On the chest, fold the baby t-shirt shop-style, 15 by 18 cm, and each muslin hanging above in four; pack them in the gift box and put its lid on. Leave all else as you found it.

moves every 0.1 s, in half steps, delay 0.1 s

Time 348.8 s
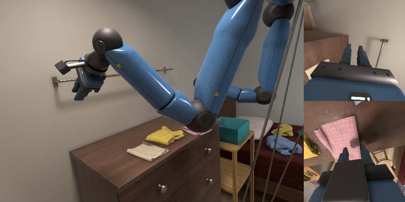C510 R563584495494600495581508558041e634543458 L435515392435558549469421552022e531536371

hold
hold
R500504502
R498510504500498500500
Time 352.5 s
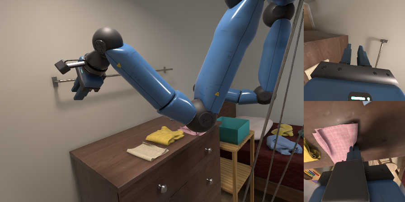C510 R559592494488599491580515558003e634543458 L435514392434558549469421552022e530536371

hold
hold
hold
R500498498
R500494498
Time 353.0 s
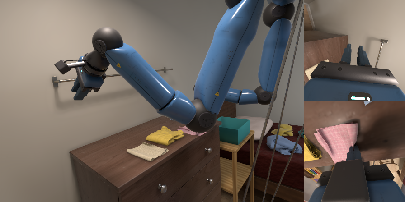C510 R559592494486599490580517558003e634544458 L435514392434558549469421552022e530536371

R500486500
R500482500
R498480498
R498480498
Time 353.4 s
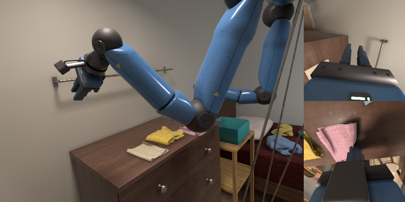C510 R559589494486599490580517558003e634544458 L435515392434558549469421552022e530536371

R498480500
R498482500500498502500
R498480498502498502500
R498478498504500502500
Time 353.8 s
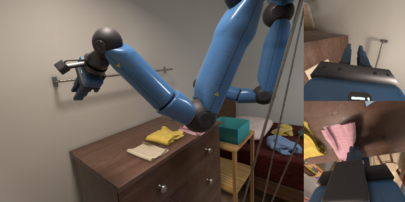C510 R559585494486598490579518559003e634543459 L435514392434558549469421552022e530536371

R496478498504498502500
R496478498504498502500
R496478500504498504500
R496480500504498504500
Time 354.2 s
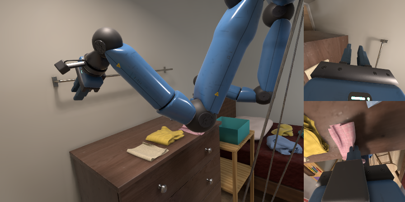C510 R558580493484599493578517560003e633543459 L435514392434558549469421552022e530536371

R498484498
R498486498502500502500
R498488500502498502500
R500492500502498502500
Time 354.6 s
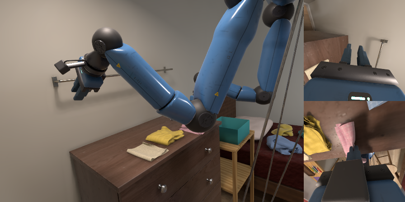C510 R557576493482598495577517561003e633543458 L435514392434558549469421552022e530536371

hold
R500500500
hold
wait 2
R502490502502500500500
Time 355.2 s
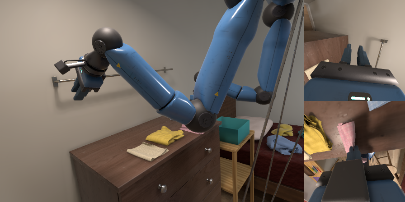C510 R557575493481598496577517562003e633543458 L435514392434558549469421552022e530536371

R506478506506500502500
R510470508508500504500
R514466509508500504500
R519466515508498504500
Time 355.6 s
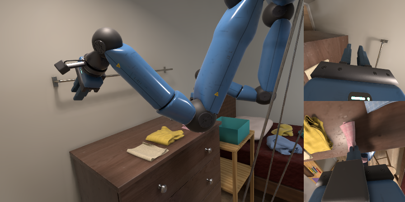C510 R558571494480598499576516562003e634544458 L435515392434558549469421552022e530536371

R521466517508498502500
R523472517508498502500
R525480519508498500500
R529488525508498498500
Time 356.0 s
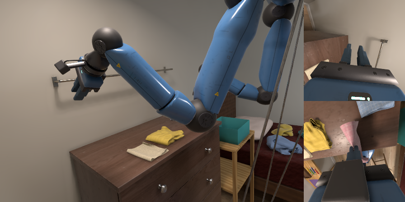C510 R562564498478597505575514564003e636544457 L435514392434558549469421552022e530536371

R533492528508496498500
R544494534506496498500
R550494540508496496500
R556496543508494496500
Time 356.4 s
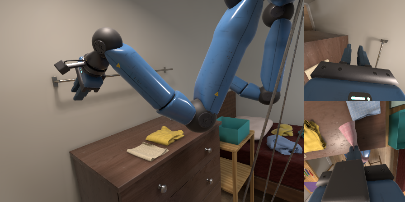C510 R570562504479597510574509567003e638544457 L435515392434558549469421552022e530536371

R558496547508494496500
R560496549508496496500
R560496549506498496500
R556498547504498496500
